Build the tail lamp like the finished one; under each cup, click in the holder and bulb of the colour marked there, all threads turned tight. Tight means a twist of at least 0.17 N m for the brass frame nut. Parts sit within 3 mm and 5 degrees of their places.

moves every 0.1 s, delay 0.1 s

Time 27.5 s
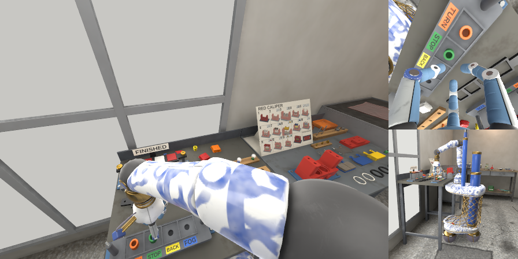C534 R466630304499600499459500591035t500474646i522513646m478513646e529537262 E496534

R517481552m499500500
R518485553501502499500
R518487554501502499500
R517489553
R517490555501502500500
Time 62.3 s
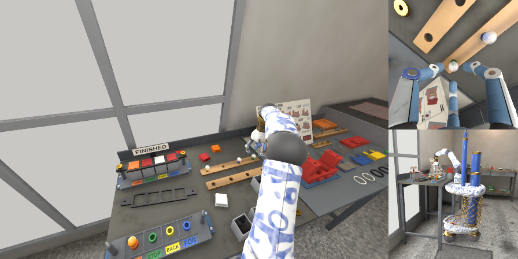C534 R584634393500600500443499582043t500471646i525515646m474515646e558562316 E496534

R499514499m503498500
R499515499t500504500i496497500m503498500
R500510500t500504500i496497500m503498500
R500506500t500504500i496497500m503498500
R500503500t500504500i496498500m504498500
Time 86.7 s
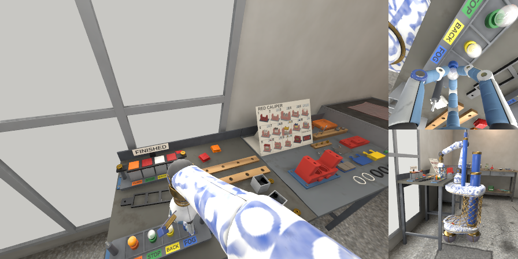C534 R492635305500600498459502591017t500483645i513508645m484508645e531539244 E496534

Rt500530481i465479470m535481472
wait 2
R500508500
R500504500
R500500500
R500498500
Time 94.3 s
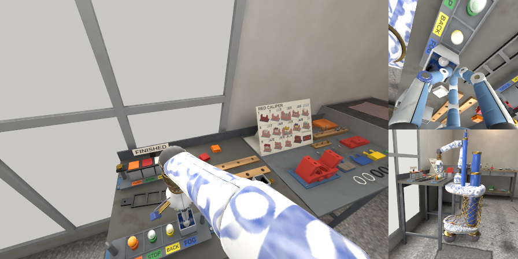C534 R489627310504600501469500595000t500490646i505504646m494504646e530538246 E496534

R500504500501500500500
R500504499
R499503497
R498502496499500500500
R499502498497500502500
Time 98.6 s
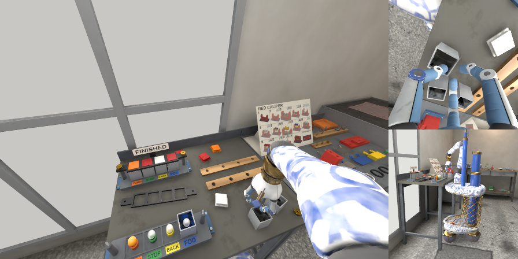C534 R560630320499600500471500596026t500479647i519510646m482511646e534538249 E496534

R500514500
R500515500t500505500i496498500m503498500
R500511500t500505500i496498500m503498500
R500506500t500505500i496498500m503498500
R500503500t500505500i496498500m503498500
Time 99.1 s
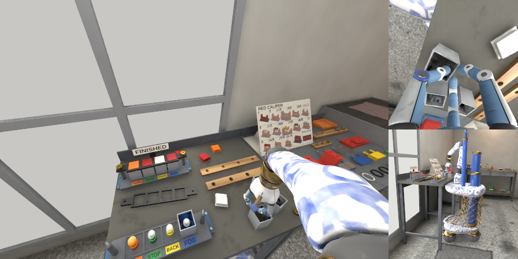C534 R560636320500600501472500596015t500486647i514508646m485508646e534537250 E496534

Rt500505500i496498500m504498500
Rt500505500i496498500m504498500
Rt500501500i496497500m504498500
R500498500i500499500m504497500
R499491500i501500499m504497500
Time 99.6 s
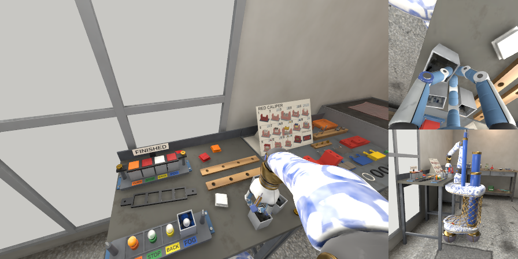C534 R560636320500600501472500596006t500489648i510506647m490506647e534537251 E496534

R497482501m505497500
R488473503t500505498i496497498m503497498
R478467506t500511494i488492494m510494493
R466466508t500517491i481488489m516490488
R458468508500500499500t500518490i482488488m517488487
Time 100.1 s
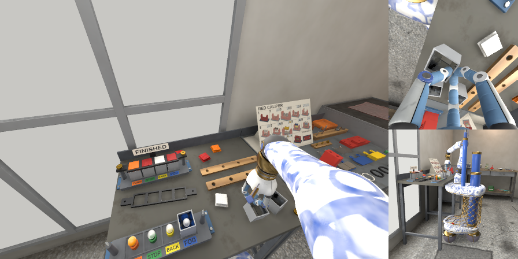C534 R551622322501600501472499596000t500491647i506505645m494505646e532538244 E496534

R452471507i482489487m517488486
R450474505
R448478503
R447480500500499500500m517489487
R446482496
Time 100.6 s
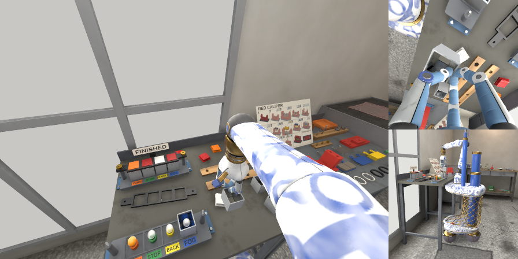C534 R527610323503600501472500596000t500491647i506505645m495505646e532539242 E496534

R445483493
R446486490499500500500
R446488487
R447490484500500500500
R448491481500499500500
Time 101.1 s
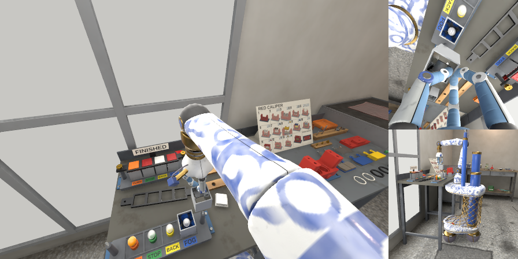C534 R499602318504600500471501596000t500491647i505505645m495505645e531539243 E496534

R451495478
R456498478
R463503480500500500500
R472508485
R484513491e496500503
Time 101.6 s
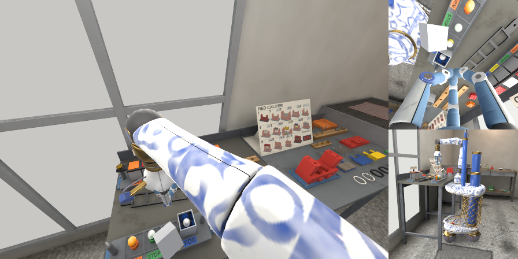C534 R477601307506600501470501595000t500494645i505503645m494503645e531538247 E496534

R493519496t500502501i499499502m502499501
R498529499
R500537500i498498501
R501539500t500507496i492495495m508495495
R500537500t500506497i494496496m507496496
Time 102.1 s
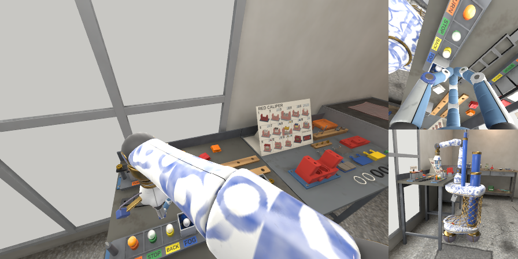C534 R474615305506600500470501595000t500493648i507504648m493504648e529538250 E496534

R500523500
hold
hold
hold
hold
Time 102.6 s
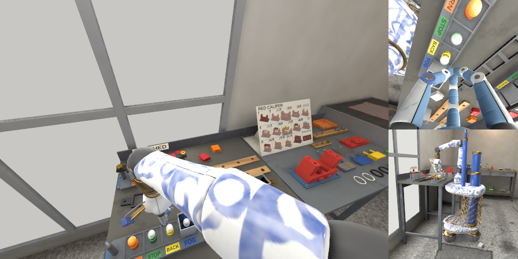C534 R474623305505600500470501595000t500493647i506504647m494504647e529537253 E496534

R500500500
hold
Ri495497497m506497497
hold
hold
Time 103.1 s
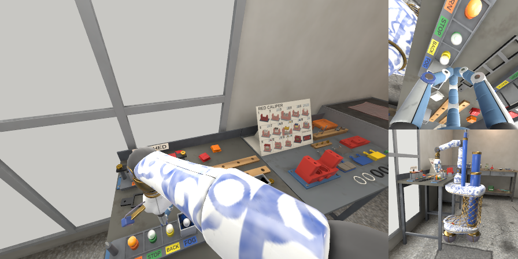C534 R474623305505600500470501595000t500493647i506504647m494504647e529537253 E496534

hold
Rt500505497
Rm505497497
hold
hold
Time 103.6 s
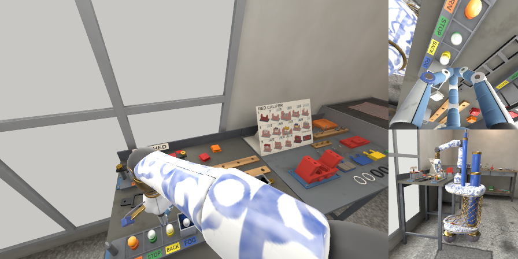C534 R474623305505600500470501595000t500493647i506504647m494504647e529537253 E496534

hold
hold
E501512
Ri495497497 E504539
E508573
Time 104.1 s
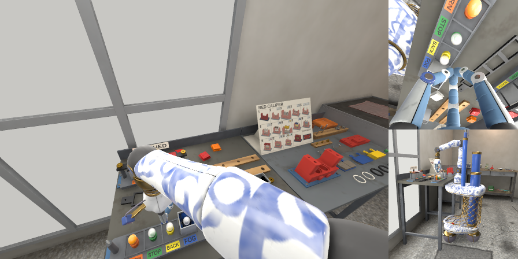C535 R474623305505600500470501596000t500493647i506504647m494504647e529537253 E496535

Rt500504498 E511601
E512612
E510601
E507571
hold
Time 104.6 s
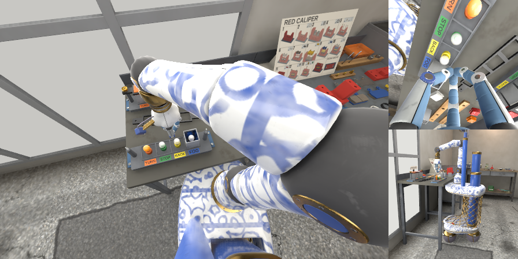C563 R479613312505600500476501597000t500493647i506504647m494504647e530528257 E499564

hold
hold
hold
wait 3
B497500500
B489500500
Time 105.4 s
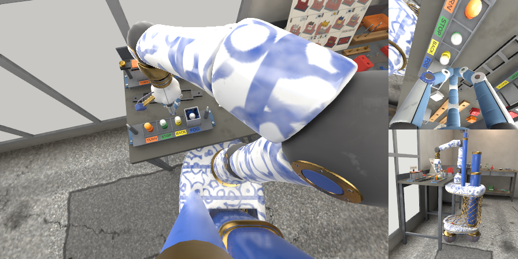C569 R479612314505600500476501597000t500493647i506504647m494504647e531526258 E500569

B478500500
Ri496497497 B467500500
B458500500
B450500499
B442500499
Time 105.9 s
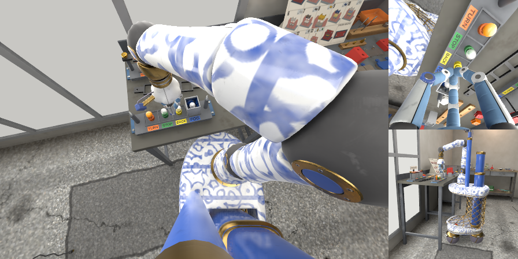C569 R479612314505600500476501597000t500493647i507504647m494504647e531526258 E500569

B436500499
B432500500
B431500500
B429500500
B430500499
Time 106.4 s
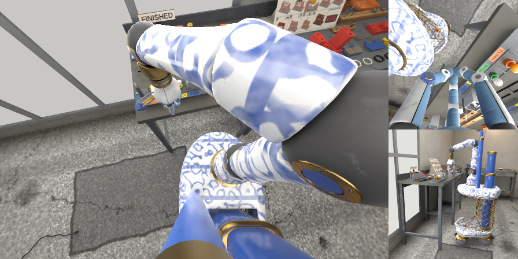C569 R479612314505600500476501597000t500493647i507504646m494504647e531526262 E500569

B433500499
B436500499
B442500500
B450500500
B458500500
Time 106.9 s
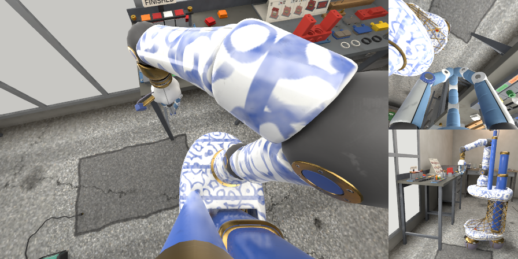C569 R479612314505600500476501597000t500493647i507504646m494504647e531526258 E500569

B468500500
B478500500
Rm504498498 B489500500
Rm504498498
Rm504498498
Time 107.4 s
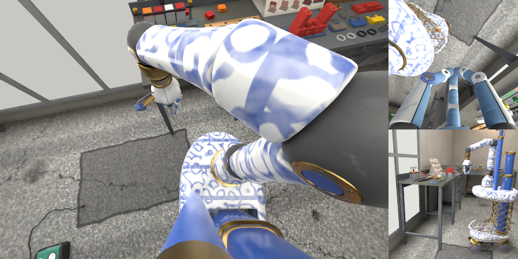C569 R479612314505600500476501597000t500493647i507504646m494504647e531526259 E500569

Rm504498497
hold
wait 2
E494499
E477498
Rt500503498 E451496
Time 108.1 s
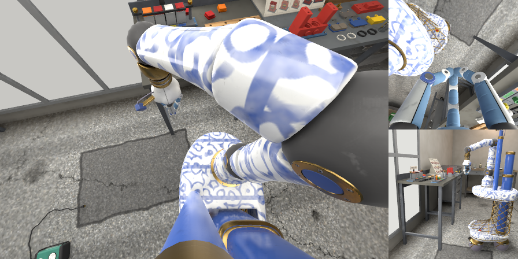C569 R479612314505600500476501597000t500493647i507504646m493504647e531526258 E500569

E421494
E392491
E367489
Rt500504498 E347488
E333487
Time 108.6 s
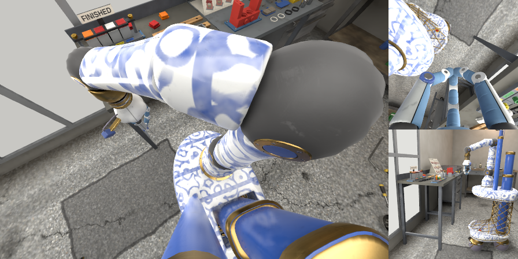C566 R445613294505600503433501574000t500493647i506504646m493504646e516527270 E472566

E325486
Rm505498498 E325486
E332487
E345488
E363489
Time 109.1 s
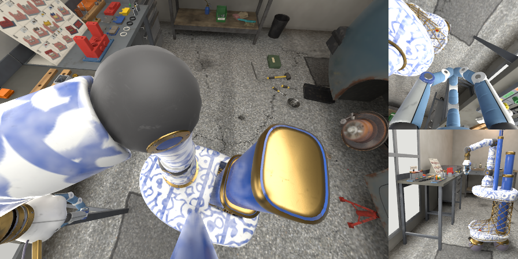C563 R419614235501600505400501503000t500493647i506504646m493504647e486528270 E425563

E388491
E417493
E449496
hold
hold
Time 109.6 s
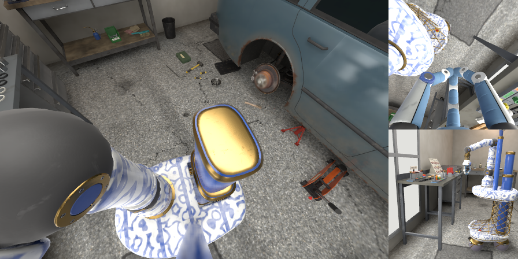C560 R432614189498600505416501446000t500493647i507504646m493504647e469529256 E391560

hold
Ri495497498
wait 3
E506500
E519501
E539501
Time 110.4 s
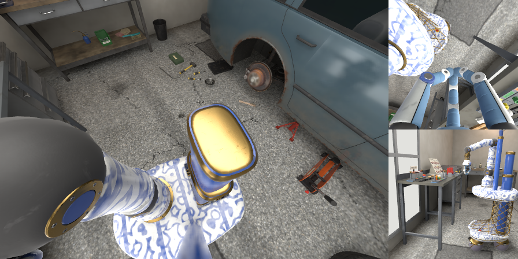C560 R433614188498600505416501446000t500493647i506504647m493504647e468529255 E391560

E561502
E583502
E604503
E623503
E641504
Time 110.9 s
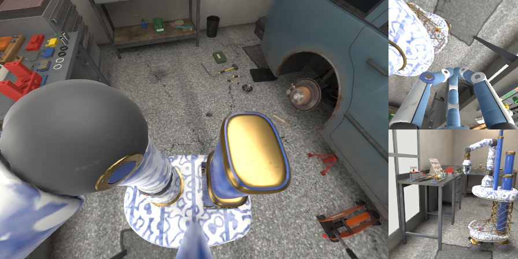C560 R421614216500600505402501480000t500493647i506504647m493504647e479529266 E412561

E656504
E670504
E680505
E688505
E692505
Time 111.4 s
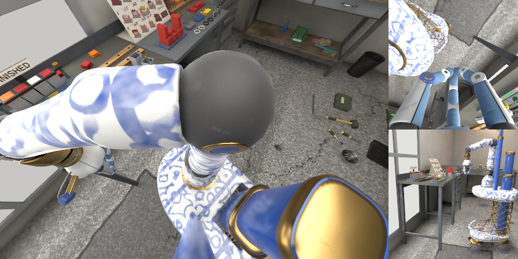C562 R435614282504600503421501561000t500493647i506504647m493504647e510528271 E461562

E694505
E692505
E688505
E680505
E671505
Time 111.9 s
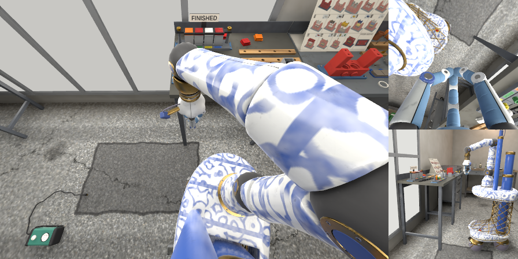C563 R506613315505600498510501600000t500493647i506504647m493504647e536528245 E519563

E658504
E643504
E625503
E605503
E584502
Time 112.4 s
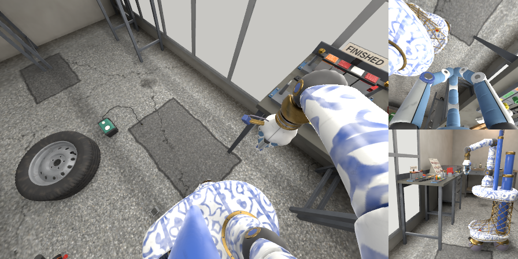C564 R561613287502600495577501563000t500493647i506504647m493504647e533527216 E564565

E561502
E538501
hold
hold
hold
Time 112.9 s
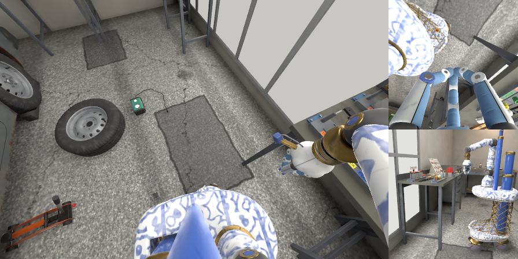C565 R573613269501600495591501540000t500493647i506504647m493504647e527527208 E580565

hold
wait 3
B498499504
B493496513
B485492525
B478488537
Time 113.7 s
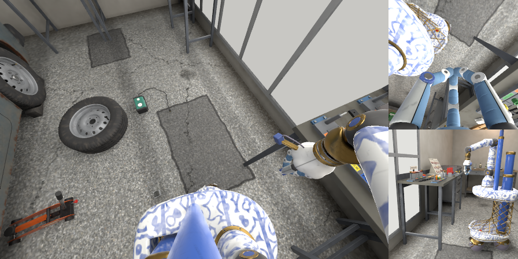C565 R573613269501600495592501540000t500493647i506504647m493504647e527527208 E580565

B472484548
B466481557
B462478565
B458475572
B455473578
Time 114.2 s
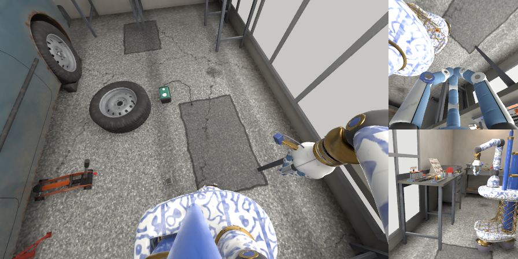C565 R573613269501600495592501540000t500493647i506504647m493504647e529527209 E580565

B454472580
B453472582
B454472580
B456473577
B459475572
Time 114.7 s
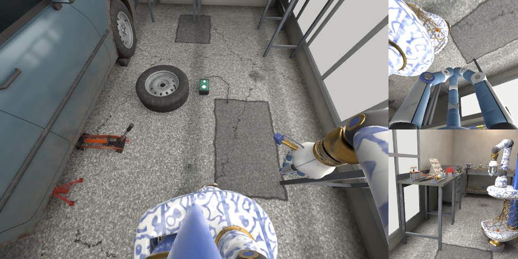C565 R573613269501600495592501540000t500493647i506504647m493504647e530527210 E580565

B462478566
B466481558
B472484548
B478488537
B485492525
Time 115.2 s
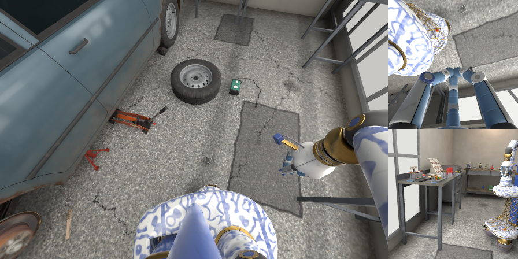C565 R573613269501600495592501540000t500493647i506504647m493504647e528527209 E580565

B492496513
hold
hold
hold
hold
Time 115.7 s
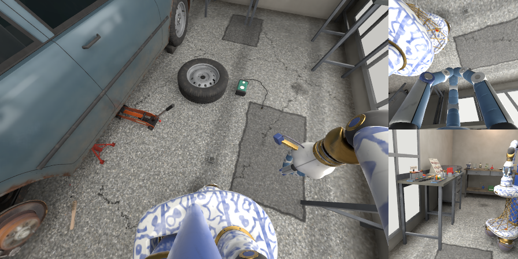C565 R573613269501600495592501540000t500493647i506504647m493504647e527527208 E580565

hold
R500502500
R500505500e500506500
R500509500e499511500
R500513500e499515500
R500516500e500517500
R500520500e500520500
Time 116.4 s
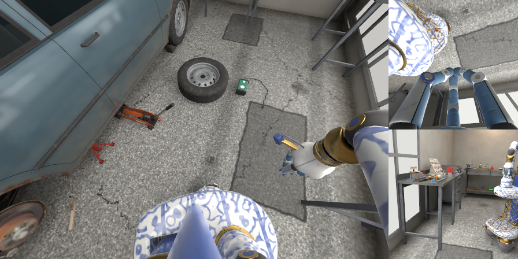C565 R573613269501600495592501540000t500493647i506504647m493504647e527527208 E580565

R500523500e501521500
R500526500e502521500
R500525500e501521500
R500523500e500521500
R500521500e500521500
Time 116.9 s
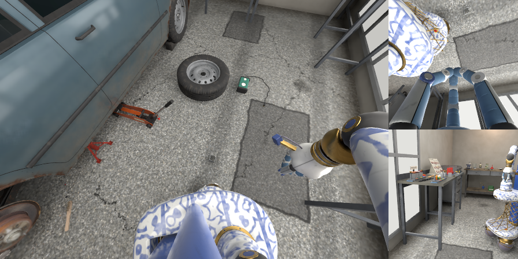C565 R573615269501600495592501540000t500493647i506504647m493504647e528528208 E580565

R500521499e500521500
R500521499e500521500
R500519500e499521500
R500520500e500521500
R500521500e500521500
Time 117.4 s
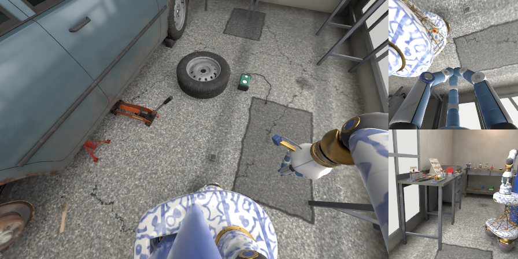C565 R573615269501600495592501540000t500493647i506504647m493504647e528527208 E580565

R500520500e500521500
R500521500e500521500
R500521500e500521500
R500521500e500521500
R500520500e499521500
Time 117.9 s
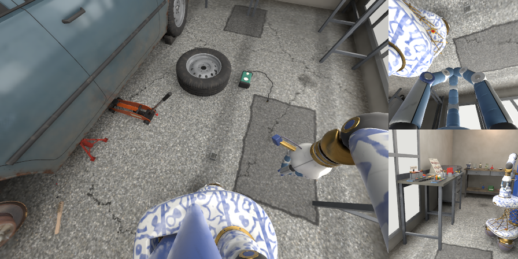C565 R573615269501600495592501540000t500493647i506504647m493504647e528528208 E580565

R500520500e499522500
R500521500e500522500
R500522500e500522500
R500521500e500522500
R500521500e500522500
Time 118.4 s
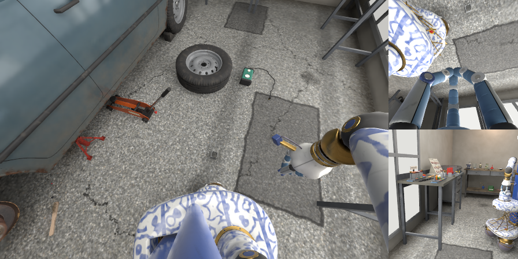C565 R573615269501600495592501540000t500493647i506504647m493504647e528528208 E580565

R500522500e500522500
R500521500e500522500
R500521499e500522500
R500522499e500522500
R500522500e500522500
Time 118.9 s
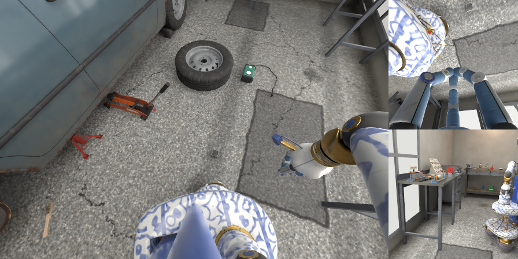C565 R573615268501600495592501540000t500493647i506504647m493504647e528528208 E580565

R500522500e500522500
R500521500e500522500
R500521500e500522500
R500521500e500522500
R500521500e500522500
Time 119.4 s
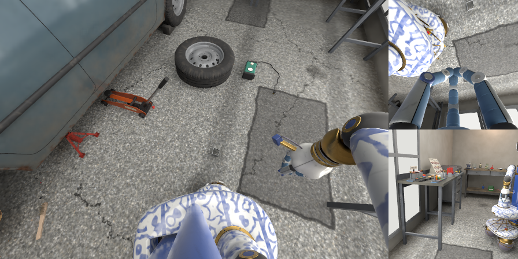C565 R573615269501600495592501540000t500493647i506504647m493504647e528527208 E580565

R500521500e500522500
R500522500e500522500
R500520500e499522500
R500517500e498522500
R500513500e498518500
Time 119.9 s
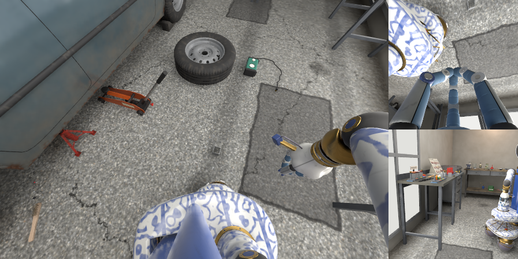C565 R573614269501600495592501540000t500493647i506504647m493504647e528527208 E580565

R501509500e499512500
R500505500e500506500
R500503500
hold
hold
